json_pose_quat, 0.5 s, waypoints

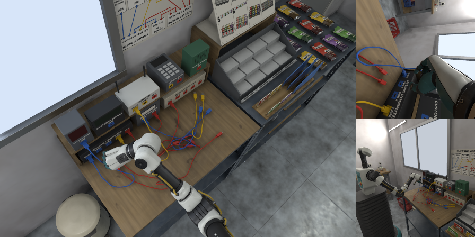R 627 -294 956, 68 -11 -72, 18 98 2, 16, tips 15 25 124, 15 69 125, 6 43 74, -10 40 66, -21 39 59. Base. Camera 212 -91 1967, 25 -44 -86, -82 -57 5
{"arm": {"position": [0.627, -0.294, 0.956], "rotation": [0.372, 0.087, 0.924, -0.022], "gripper": 0.016, "thumb": [0.015, 0.025, 0.124], "index": [0.015, 0.069, 0.125], "middle": [0.006, 0.043, 0.074], "ring": [-0.010, 0.040, 0.066], "little": [-0.021, 0.039, 0.059]}, "base": [0.000, 0.000, 0.000]}

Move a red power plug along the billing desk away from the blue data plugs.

{"arm": {"position": [0.633, -0.326, 0.881], "rotation": [0.381, 0.050, 0.923, -0.021], "ring": [-0.010, 0.040, 0.065]}}
